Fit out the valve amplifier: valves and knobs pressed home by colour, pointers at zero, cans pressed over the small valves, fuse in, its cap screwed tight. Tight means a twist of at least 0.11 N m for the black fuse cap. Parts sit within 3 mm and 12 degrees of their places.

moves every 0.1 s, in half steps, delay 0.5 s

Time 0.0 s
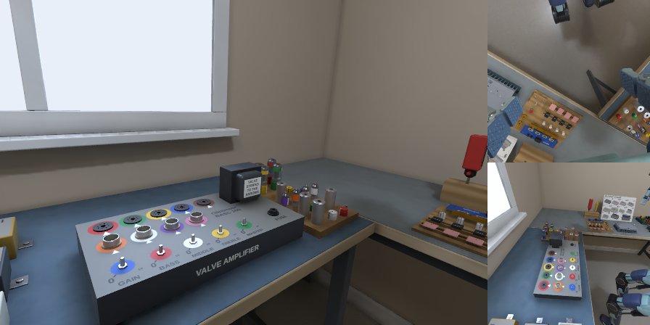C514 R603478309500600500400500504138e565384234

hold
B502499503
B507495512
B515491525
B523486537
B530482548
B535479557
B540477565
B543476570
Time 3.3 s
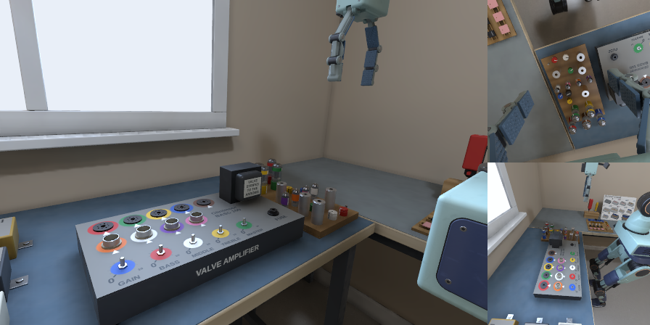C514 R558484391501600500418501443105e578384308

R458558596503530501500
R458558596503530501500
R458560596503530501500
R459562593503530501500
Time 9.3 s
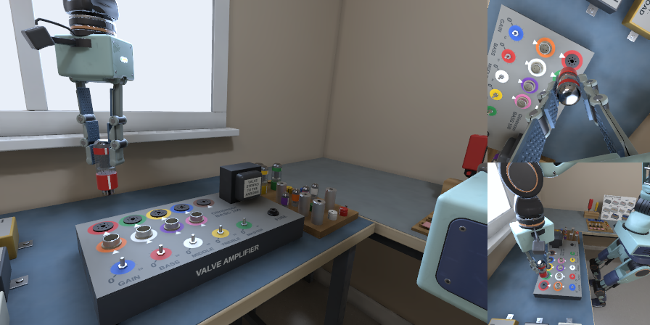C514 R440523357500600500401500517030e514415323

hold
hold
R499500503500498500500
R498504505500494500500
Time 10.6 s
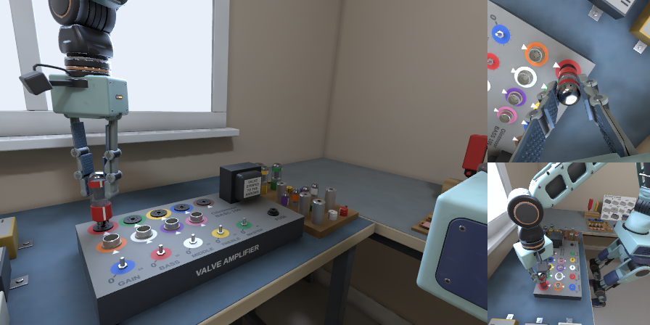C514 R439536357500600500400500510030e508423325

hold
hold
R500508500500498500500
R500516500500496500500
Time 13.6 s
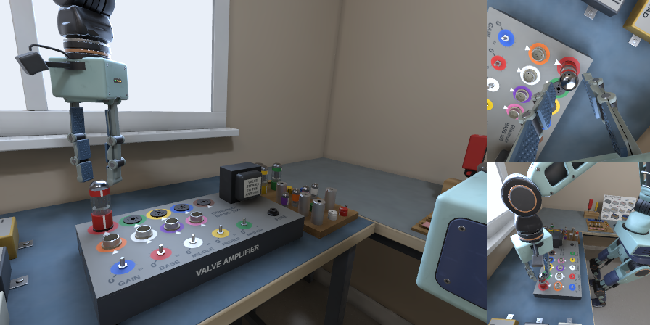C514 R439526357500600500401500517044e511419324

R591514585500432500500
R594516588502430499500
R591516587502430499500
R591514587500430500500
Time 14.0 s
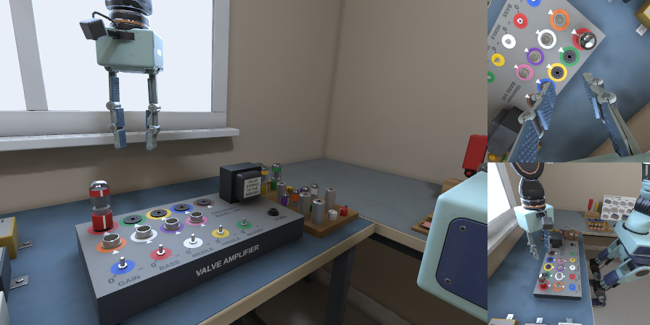C514 R454516371499600500400499492044e522409330

R592514589500430500500
R592514589502432499500
R589516588502432499500
R589516588500430500500
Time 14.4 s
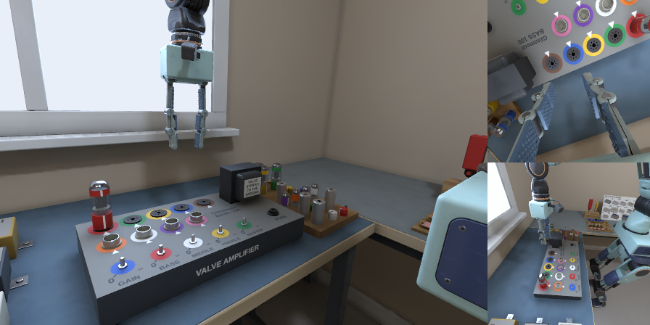C514 R476519392500600500421500439044e536406343

R592516589501430502500
R594514588503430501500
R593514586503438501500
R590516584502452499500
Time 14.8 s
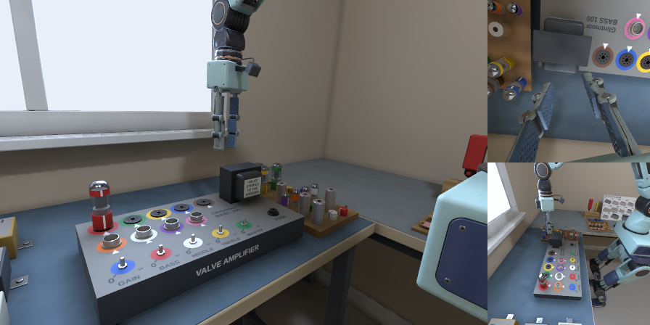C514 R494522409500600500456500410044e544407352

R574524571502470499500
R551536548500486500500
R526538526500494500500
R508528509
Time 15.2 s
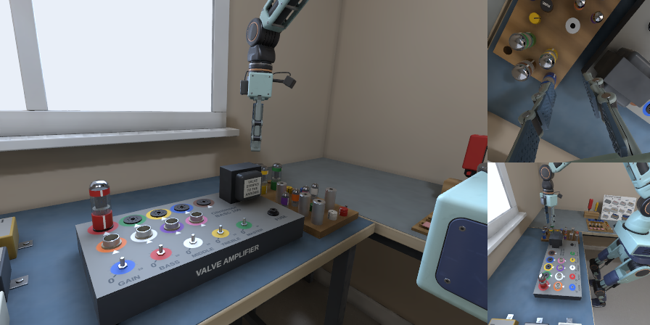C514 R514525428500600500507500400044e556412364

R500514500
R499506498
hold
hold
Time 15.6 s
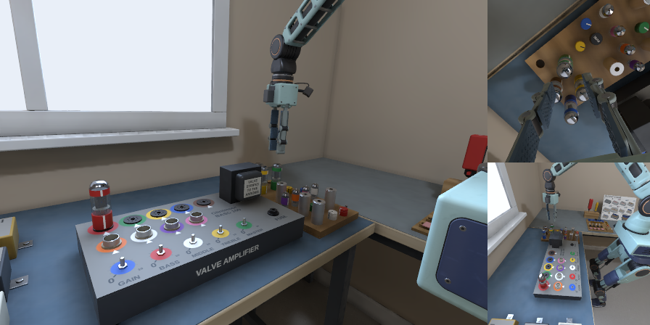C514 R531531442500600499532499405044e564420373

hold
R498518501
R498538501
R500550500
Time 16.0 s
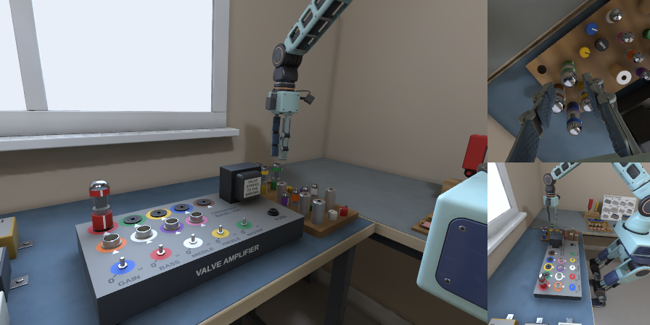C514 R532535444500600500533500406044e564422375

R500550500
R499544498
R500532500
R500520500
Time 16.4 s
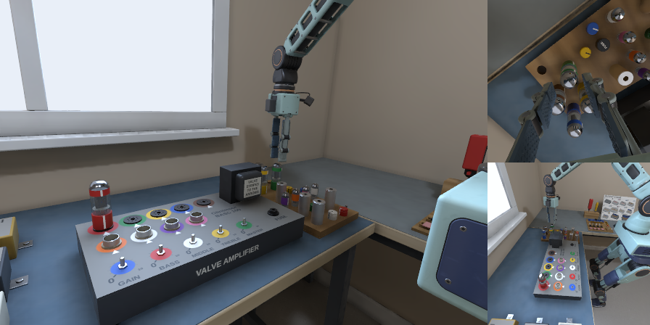C514 R532537444500600500533500406044e564423375

R501510502502500499474
hold
R500502500
hold
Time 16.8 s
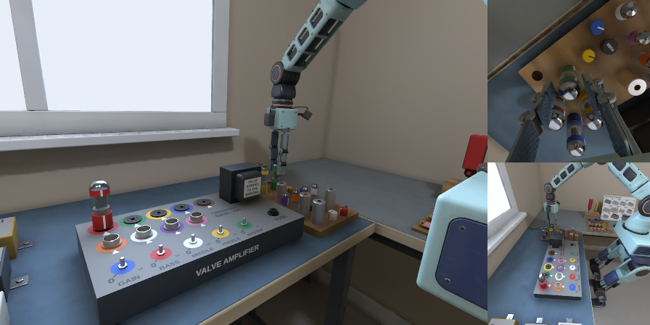C514 R531548443500600499533499406044e563429379

hold
hold
R500498500
R500486500
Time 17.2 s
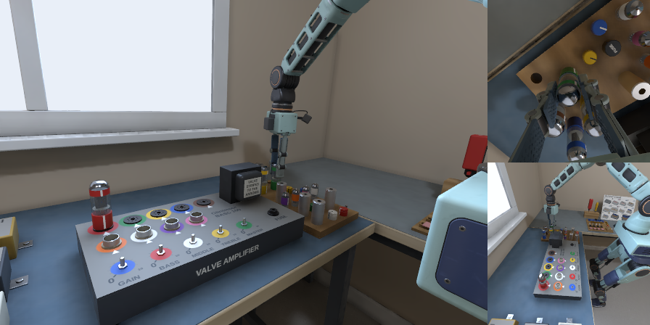C514 R532549444500600500533500406031e563429379

R500466500
R500442500
R499420498
R498398494
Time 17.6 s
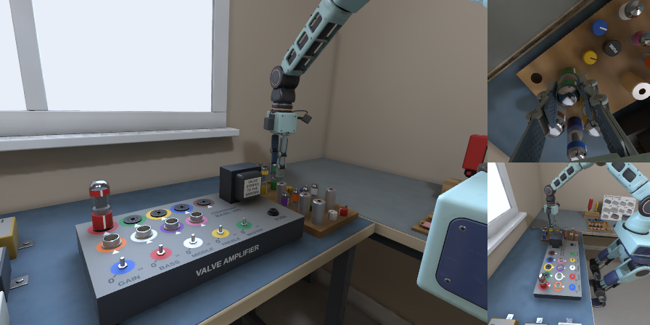C514 R532549444500600500533500406030e563429379

R491386489
R467396468498504501500
R440418445498506501500
R423448426499508498500
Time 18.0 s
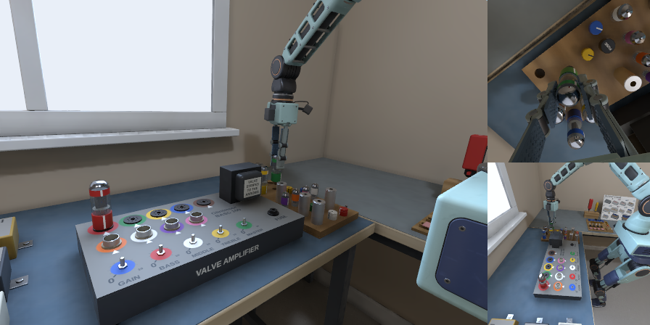C514 R531538444500600501533500406030e564423375

R415472417499510498500
R411490414498512501500
R411498414498514501500
R411500412498512501500
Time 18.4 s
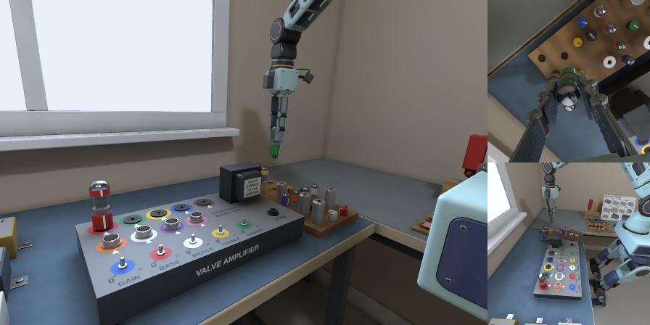C514 R527518439499600500531501405030e564414368

R408500411500512500500
R411500412500512500500
R411500412498512501500
R411500412498512501500
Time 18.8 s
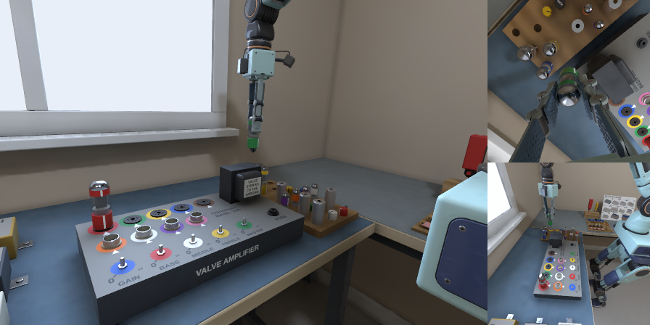C514 R508512421500600500523500403030e557407358

R411500412498514501500
R411500414500514500500
R411502414500512500500
R411506412498510501500
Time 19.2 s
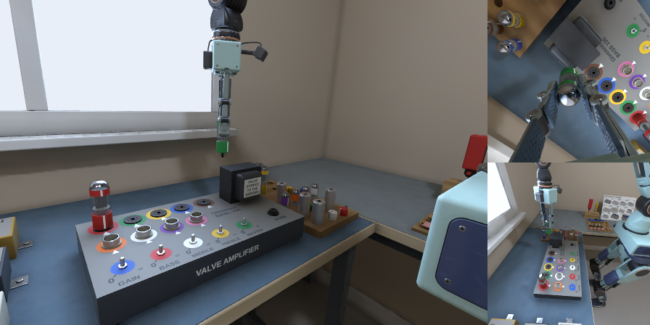C514 R488512402500600501514501401030e548404350

R415516417498510501500
R430542432
R448568450
R473578477499502503500
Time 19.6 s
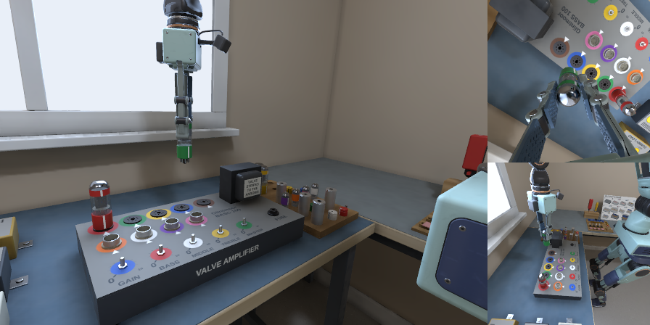C514 R468512383500600501504501400030e538405344

R491570493
R500548500
R503526501
R501508502
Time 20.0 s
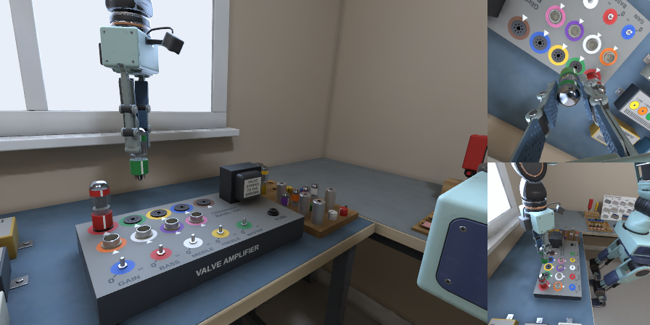C514 R451519366501600500498500400030e526411339

R501502502
hold
hold
R502508499502494499500
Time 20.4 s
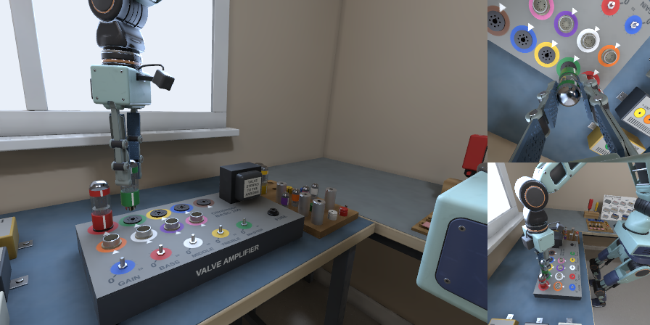C514 R449532364500600500497500400030e520417340

R504516498502488499500
R502520499500488500500
R501516502
R500510500500514500500
R500506500500530500500
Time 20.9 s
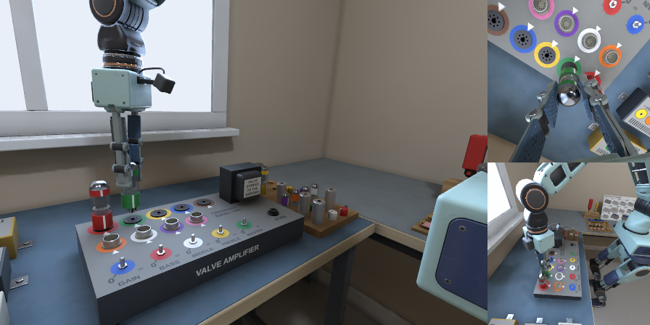C514 R449532365500600500497500400030e520417340

R500508500500518500500
R500506500500496500500
hold
R500500500502496499500
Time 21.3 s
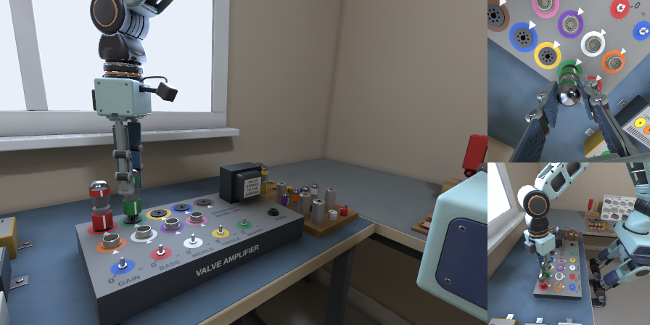C514 R449536364500600500503500400030e519419341

hold
R500498500500500500500
R501500502
R500508500500498500500
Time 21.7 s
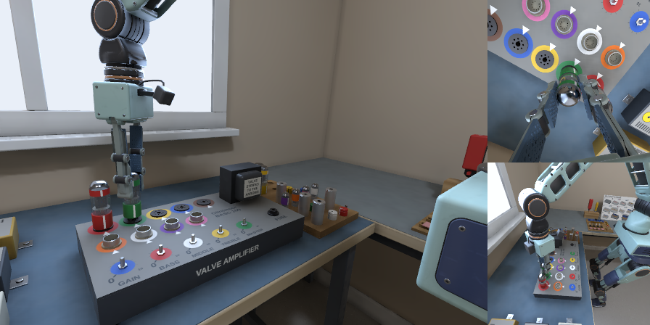C514 R449537364500600500494500400030e519419341

R500516500500496500500
R500520500
R501518502
R501526502
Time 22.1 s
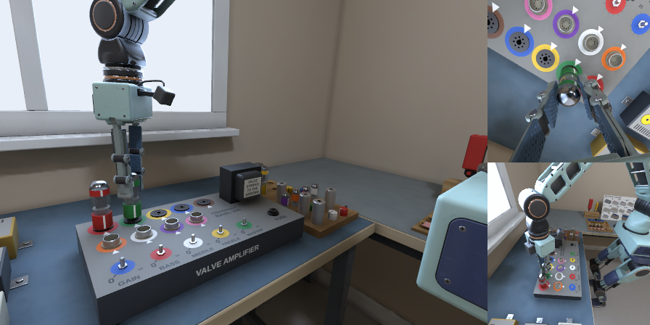C514 R449537364500600500496500400030e518419341

R501532502
hold
hold
R500512504
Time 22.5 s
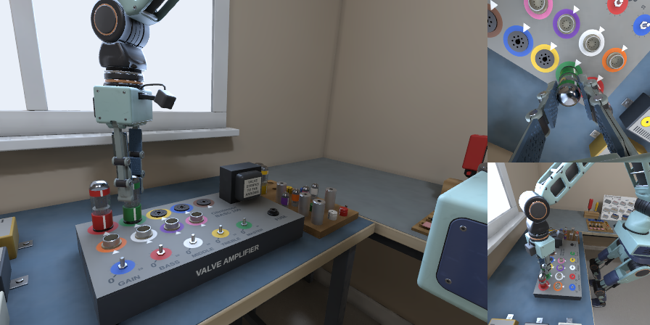C514 R449539364500600500497500400030e518420341

R500498504
R500494504
hold
hold
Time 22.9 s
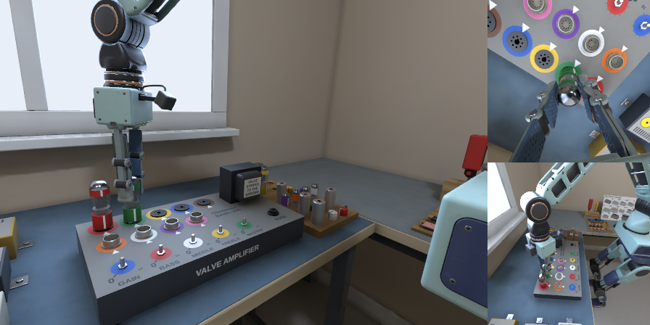C514 R449539364500600500498500400030e518421341

R500494504500500500514
hold
hold
hold
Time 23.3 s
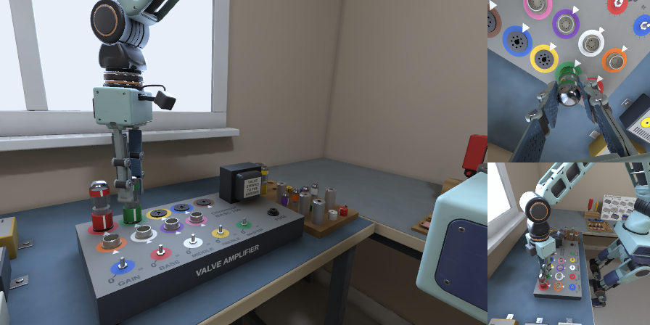C514 R449539364500600500498500400030e518420341

hold
hold
R500490500
R500468500
R503438501500500500496
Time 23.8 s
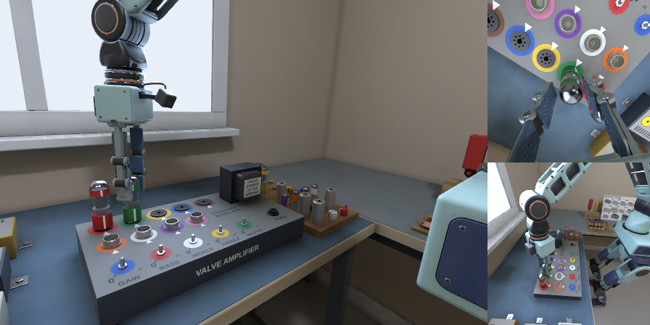C514 R449538365500600500498500400044e518420341

R506408504
R521402519500506500500
R546418546499518498500
R569452571499534498500
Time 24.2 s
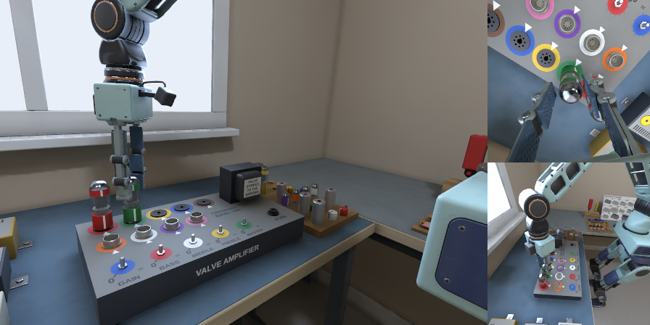C514 R449537365500600500498500400044e518419341

R584486586499548498500
R588508589500556500500
R588516591500558500500
R592518594499560498500
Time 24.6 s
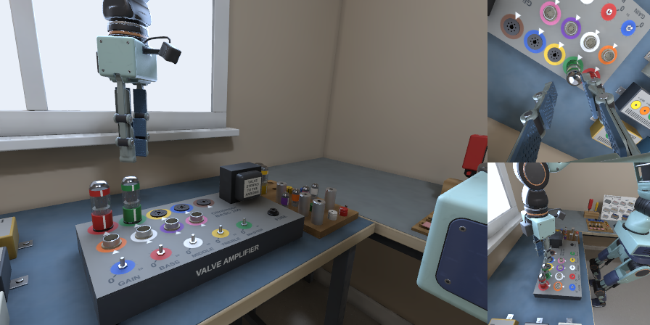C514 R452518367499600501494501400040e525411338

R590520590499558498500
R590522590500558500500
R591520592500560500500
R591520592500560500500
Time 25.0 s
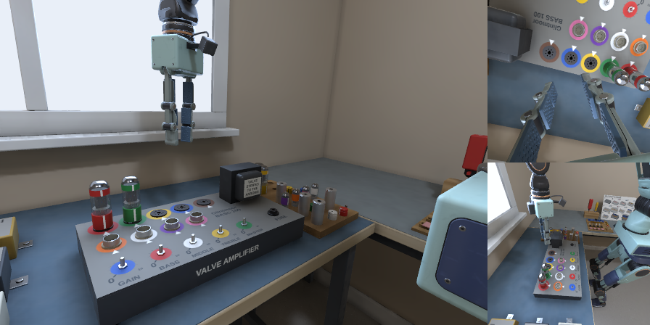C514 R471515386500600500458500409040e535406341

R588520591502558499500
R588522591501554497500
R585524588500544500500
R571534570500530500500
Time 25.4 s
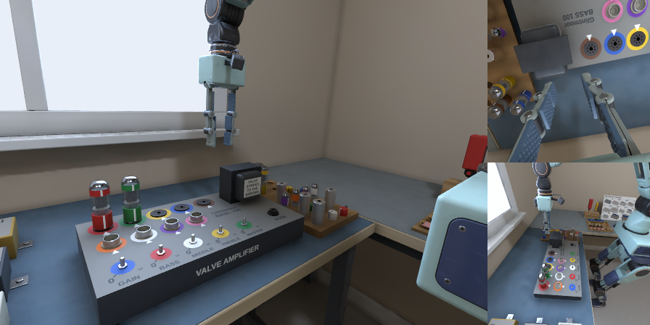C514 R491520406500600500422499437040e541406347

R547546545
R520548522502502499500
R505534507
R500516500
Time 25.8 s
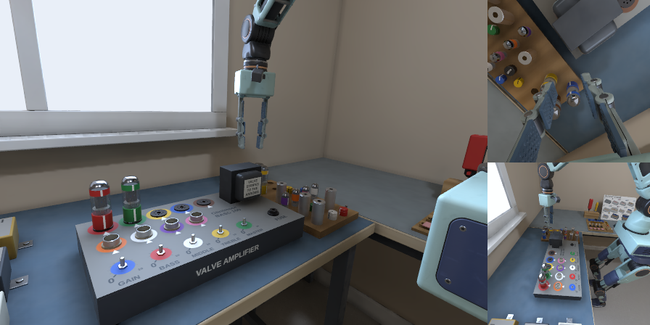C514 R511524425500600500403500475040e545410356

R499506498
hold
hold
hold
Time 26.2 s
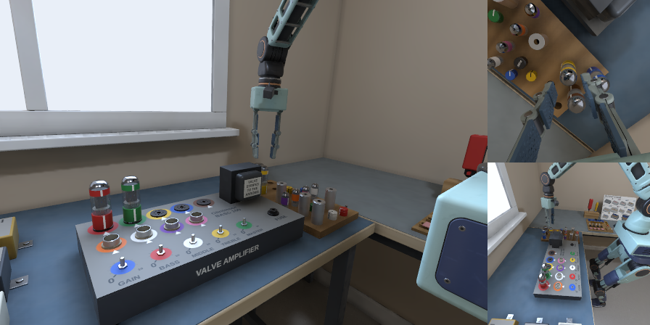C514 R520533434500600499401500484040e547417364

R498518501
R498538501
R500550500
R500550500
R502544499
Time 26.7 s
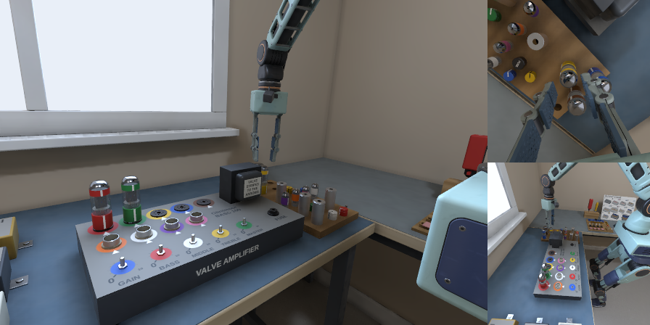C514 R520535434500600500401500484040e547418365

R500532500
R500520500
R500510500500500500478
R500504500
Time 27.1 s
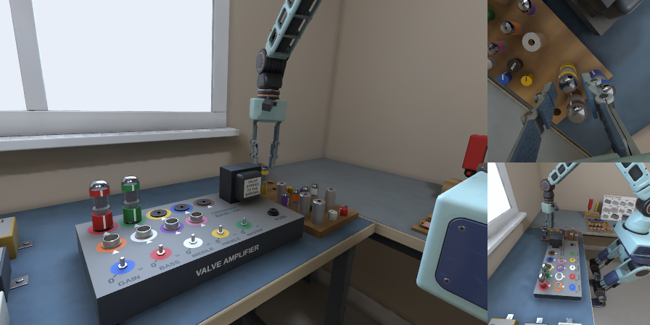C514 R520543434500600500401500484040e545422368

hold
hold
hold
hold
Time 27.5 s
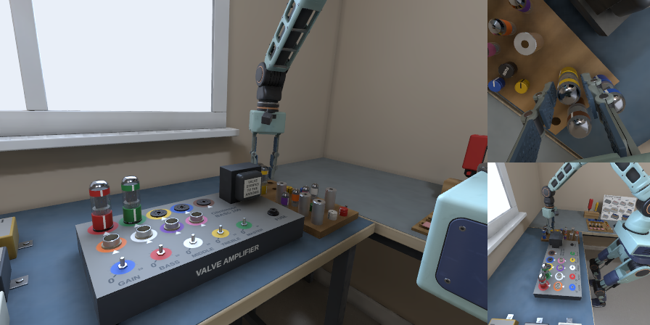C514 R520549434500600500401500484040e544425370

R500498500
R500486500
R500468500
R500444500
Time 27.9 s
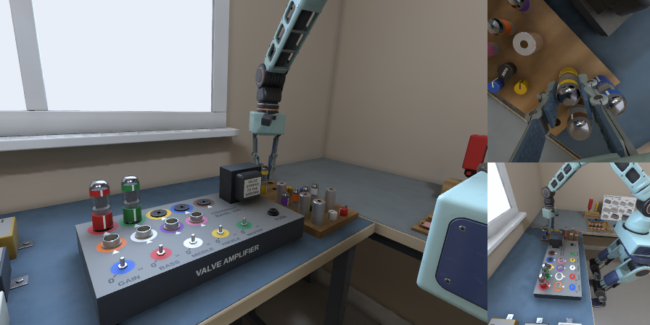C514 R520549434500600500401500484030e544425370

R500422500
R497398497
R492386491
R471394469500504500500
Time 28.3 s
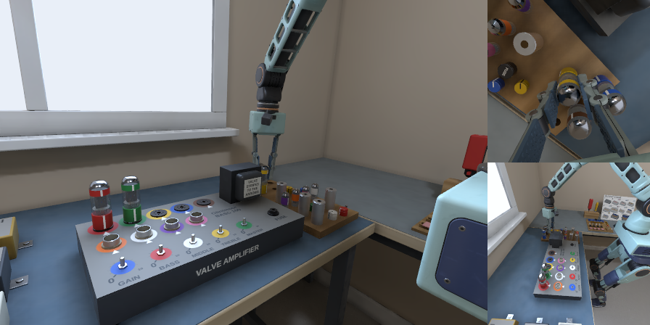C514 R520548434500600500401500484030e545425369

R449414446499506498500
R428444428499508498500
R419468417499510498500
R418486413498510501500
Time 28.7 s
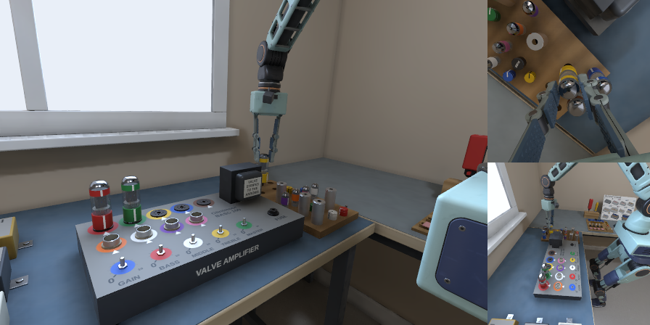C514 R519529433500600500401500484031e548414361

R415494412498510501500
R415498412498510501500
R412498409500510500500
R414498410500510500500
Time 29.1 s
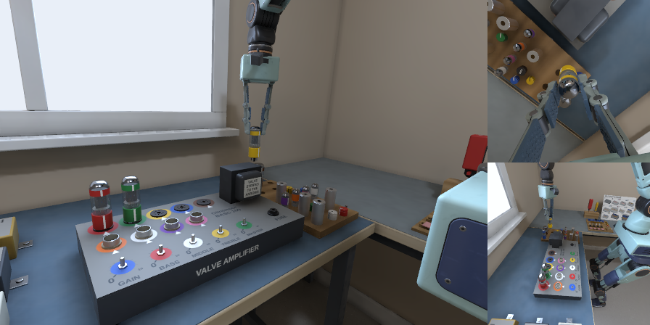C514 R507512421500600501401500489030e544405349

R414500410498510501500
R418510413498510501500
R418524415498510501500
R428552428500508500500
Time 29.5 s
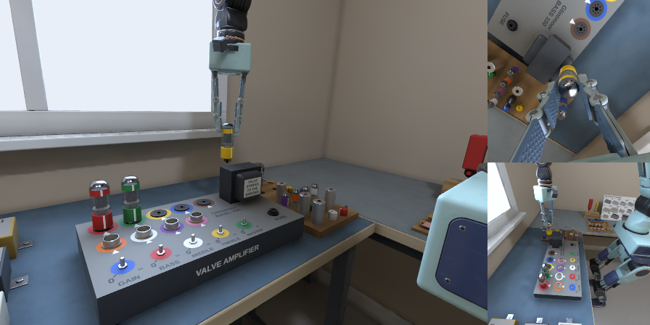C514 R490511404500600500400500496030e539403342

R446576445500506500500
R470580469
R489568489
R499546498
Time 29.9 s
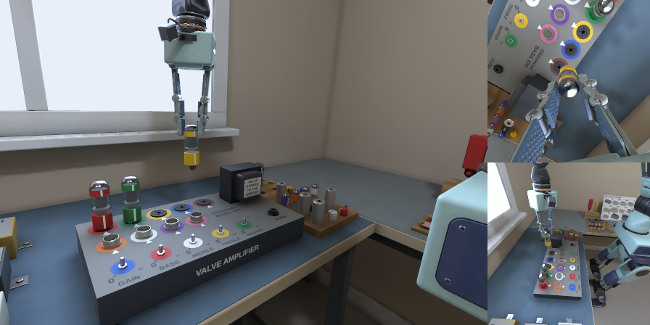C514 R472511385500600500400500504030e532404334

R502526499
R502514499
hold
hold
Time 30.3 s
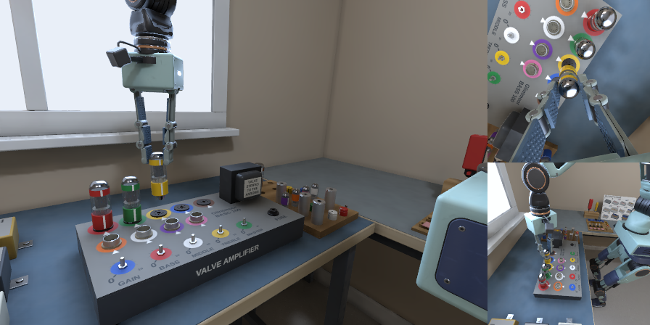C514 R459526373501600500400501509030e522411331

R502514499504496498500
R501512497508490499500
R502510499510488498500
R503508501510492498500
